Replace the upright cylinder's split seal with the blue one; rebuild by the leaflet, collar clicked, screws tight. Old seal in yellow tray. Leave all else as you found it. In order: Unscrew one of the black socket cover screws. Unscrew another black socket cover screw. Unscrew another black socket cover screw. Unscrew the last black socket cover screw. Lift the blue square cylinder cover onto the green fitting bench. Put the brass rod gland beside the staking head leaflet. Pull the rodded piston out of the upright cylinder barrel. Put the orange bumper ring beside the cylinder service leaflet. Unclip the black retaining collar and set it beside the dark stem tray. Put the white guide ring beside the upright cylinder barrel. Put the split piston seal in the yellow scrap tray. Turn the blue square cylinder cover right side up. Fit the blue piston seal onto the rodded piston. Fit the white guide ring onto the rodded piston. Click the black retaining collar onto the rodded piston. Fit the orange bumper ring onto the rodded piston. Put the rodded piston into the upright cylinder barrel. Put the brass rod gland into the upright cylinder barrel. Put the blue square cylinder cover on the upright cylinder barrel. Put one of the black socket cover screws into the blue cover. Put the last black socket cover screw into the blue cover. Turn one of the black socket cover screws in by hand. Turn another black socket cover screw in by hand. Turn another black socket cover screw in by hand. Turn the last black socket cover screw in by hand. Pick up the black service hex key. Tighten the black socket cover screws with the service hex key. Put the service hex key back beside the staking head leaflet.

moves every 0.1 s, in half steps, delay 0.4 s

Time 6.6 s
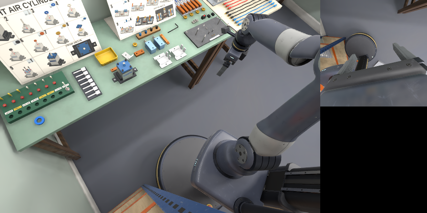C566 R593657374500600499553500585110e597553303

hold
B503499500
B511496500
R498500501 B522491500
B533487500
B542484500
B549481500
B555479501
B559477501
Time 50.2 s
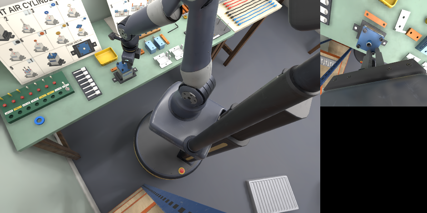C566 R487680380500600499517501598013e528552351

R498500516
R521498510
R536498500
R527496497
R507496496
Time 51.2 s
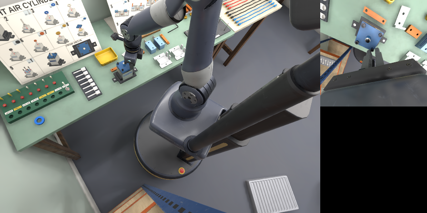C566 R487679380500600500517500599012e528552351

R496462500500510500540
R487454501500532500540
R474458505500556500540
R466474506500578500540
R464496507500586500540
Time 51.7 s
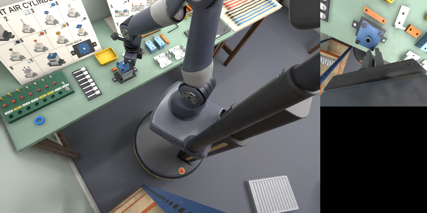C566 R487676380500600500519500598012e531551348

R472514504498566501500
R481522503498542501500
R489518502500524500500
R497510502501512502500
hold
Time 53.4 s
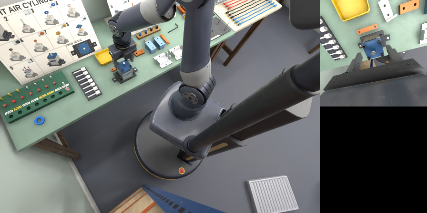C566 R477679381500600500581500558074e522555353

R501498502500500500460
R500498500500500500460
R502500499500500500460
R502500499500500500460
R503500501500500500490
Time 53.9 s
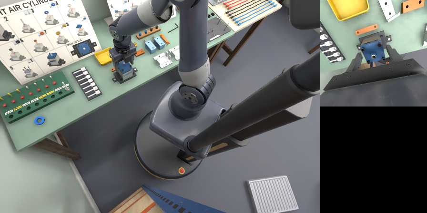C566 R478682381500600500581500558069e520556354

R501500502500500500490
R501500502500500500490
hold
R502500499
hold
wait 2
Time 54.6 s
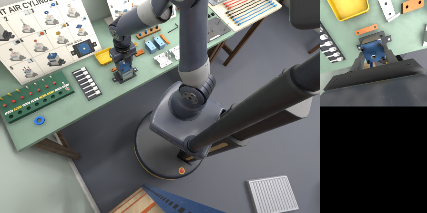C566 R478682381500600500581500558057e520556354

hold
R500498500
R500494500
R501490502
R503488501
R502490499
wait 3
R501484502
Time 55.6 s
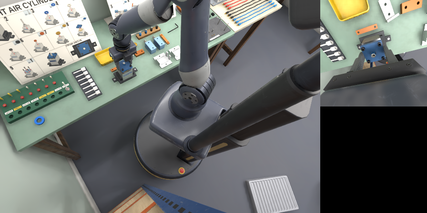C566 R478680381500600500581500558057e522555353

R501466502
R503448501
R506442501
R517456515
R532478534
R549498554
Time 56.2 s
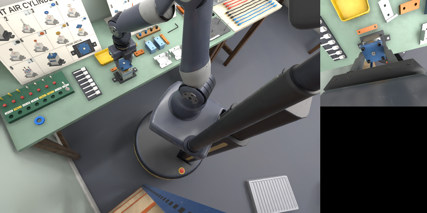C566 R478675381500600500581500558057e526553350

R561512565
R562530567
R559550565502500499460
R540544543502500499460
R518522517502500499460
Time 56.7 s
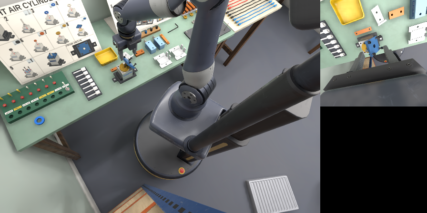C566 R485668390500600499581500558056e533551351

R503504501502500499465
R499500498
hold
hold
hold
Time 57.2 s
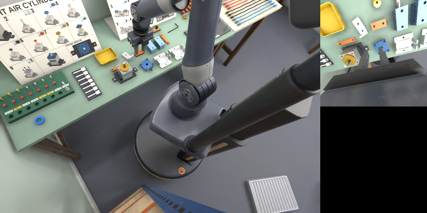C566 R496677401500600500581500558021e531554359

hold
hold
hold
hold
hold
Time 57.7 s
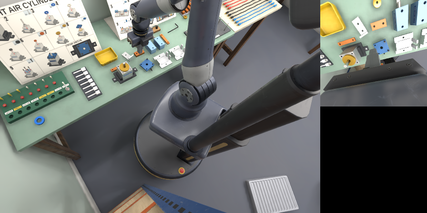C566 R495677401501600500582500558000e531554359

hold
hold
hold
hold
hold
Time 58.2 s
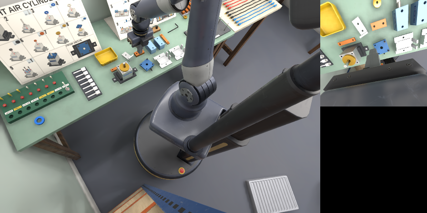C566 R495677401501600500582500558000e531554359

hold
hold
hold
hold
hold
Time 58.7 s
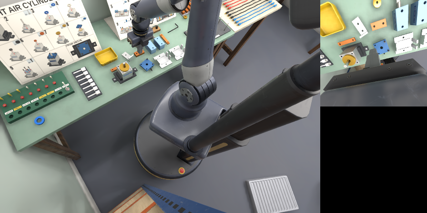C566 R495677401501600500582500558000e531554359

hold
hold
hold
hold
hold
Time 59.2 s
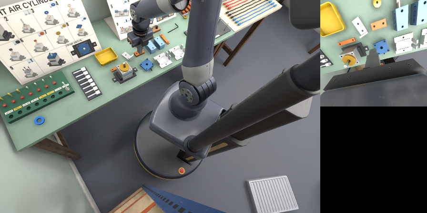C566 R495677401501600500582500558000e531554359

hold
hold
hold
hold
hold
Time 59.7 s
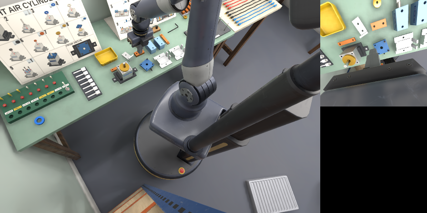C566 R495677401501600500582500558000e531554359

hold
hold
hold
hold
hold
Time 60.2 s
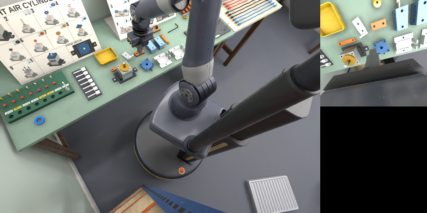C566 R495677401501600500582500558000e531554359

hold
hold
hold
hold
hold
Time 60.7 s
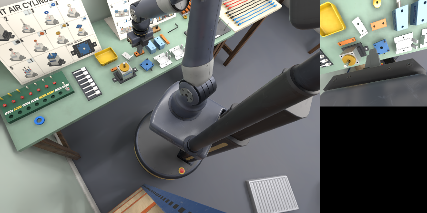C566 R495677401501600500582500558000e531554359

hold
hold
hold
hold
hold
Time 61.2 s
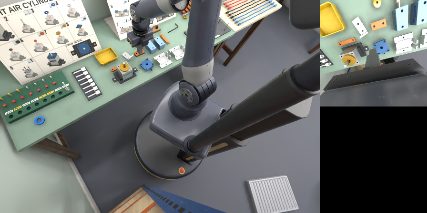C566 R495677401501600500582500558000e531554359

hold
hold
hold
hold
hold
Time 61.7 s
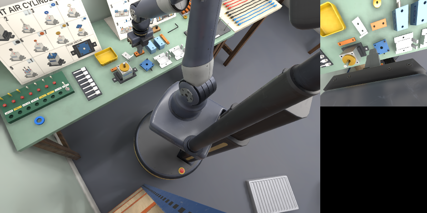C566 R495677401501600500582500558000e531554359

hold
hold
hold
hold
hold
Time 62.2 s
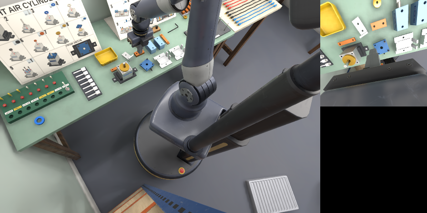C566 R495677401501600500582500558000e531554359

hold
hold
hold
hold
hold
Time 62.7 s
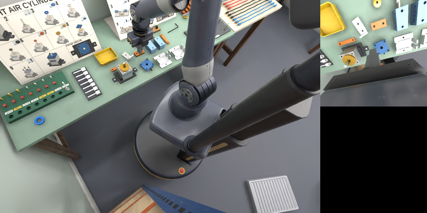C566 R495677401501600500582500558000e531554359

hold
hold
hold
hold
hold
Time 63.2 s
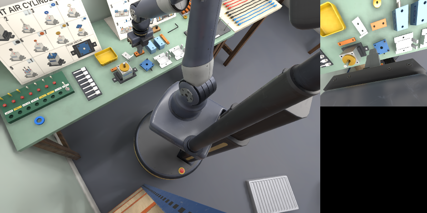C566 R495677401501600500582500558000e531554359

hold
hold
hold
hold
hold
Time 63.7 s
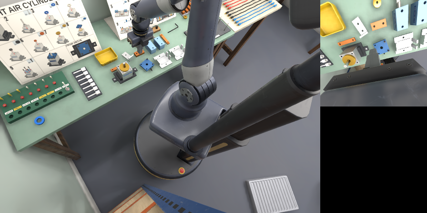C566 R495677401501600500582500558000e531554359

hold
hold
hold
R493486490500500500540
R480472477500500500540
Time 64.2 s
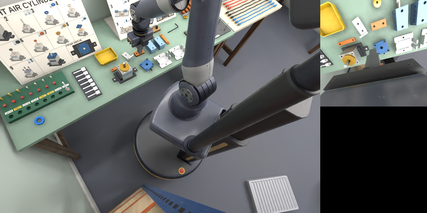C566 R495677401501600500582500558000e531554359

R464464459500500500540
R450466444498500501540
R441478435499500503540
R443494437499500503533
R456510450
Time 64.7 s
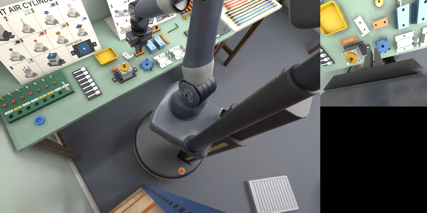C566 R492673397501600500582499558015e532552354

R471524466
R486548485
R495564496
R500558500
R502538499
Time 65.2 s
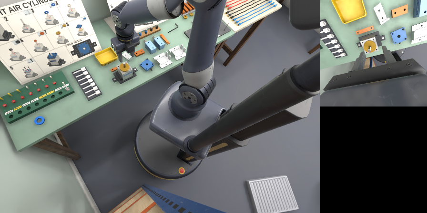C566 R479671382500600500582500558060e528552349

R503518501
hold
hold
hold
hold
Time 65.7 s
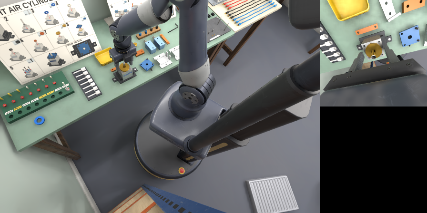C566 R477684381500600500582500558062e519556355

R500500500500500500460
R500500500500500500460
R502498499500500500460
R503498501500500500460
R501498502500500500490
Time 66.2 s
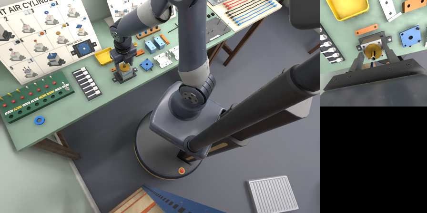C566 R478684381499600500582501558062e519556355

R500498500500500500490
R502498499500500500490
hold
hold
hold
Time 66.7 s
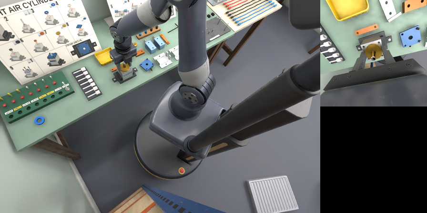C566 R478684381500600500582500558048e519556355

hold
hold
hold
hold
R500480500
R500460500
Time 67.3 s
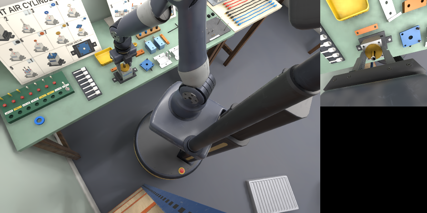C566 R478684381500600500582500558048e519556355

R501432502
R501416509
R496428531
R490456559
R485480584
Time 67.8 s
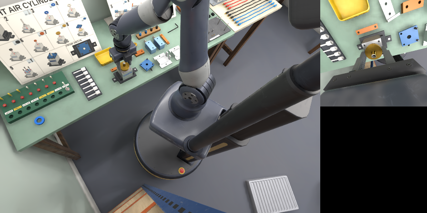C566 R478678381500600500582500558048e525554351

R483494599
R482506605
R481514603
R482534597
R485556586
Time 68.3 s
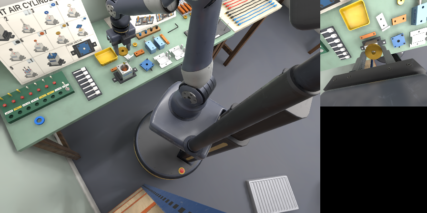C566 R475665395500600499582501558048e526554356

R487570575
R489580567
R491590549
R494594528
R499574510
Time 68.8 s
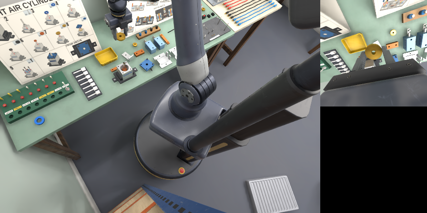C566 R470675421500600499582501558048e515566374

R501550502
R502526499
R501514497
hold
hold
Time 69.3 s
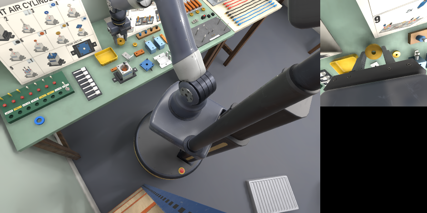C566 R468697431500600499582501558048e507578386

hold
hold
R502502499502500499514
R500500500
R500498500500500500500
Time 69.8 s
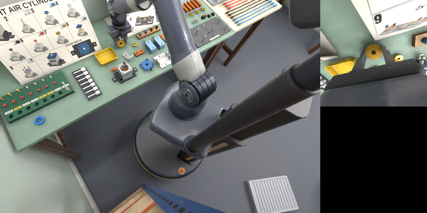C566 R468699431500600500582501558048e507579386

R502494499
R502482499
R502464499500500500464
R503438493
R505416482
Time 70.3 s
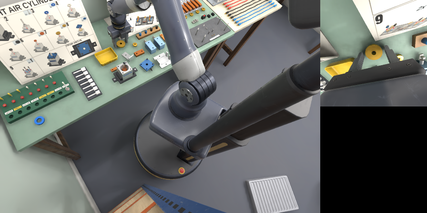C566 R468699431500600500581500558062e507579386

R509410463
R512418445
R514428429
R516444418
R518466410
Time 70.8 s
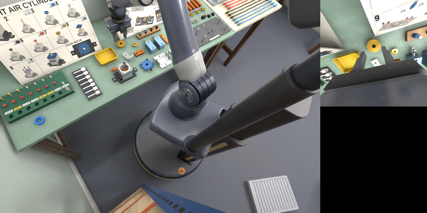C566 R469684428500600500582500558039e513569378

R519484404
R520494401
R520498401
R518502407
R517506420
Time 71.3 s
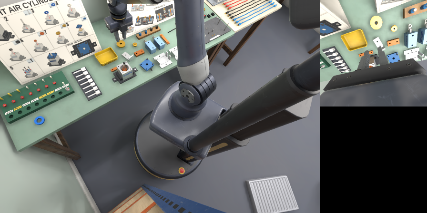C566 R473670407500600500581500558026e522557361

R511524447
R505544475
R502548492
R501538497
R502520499
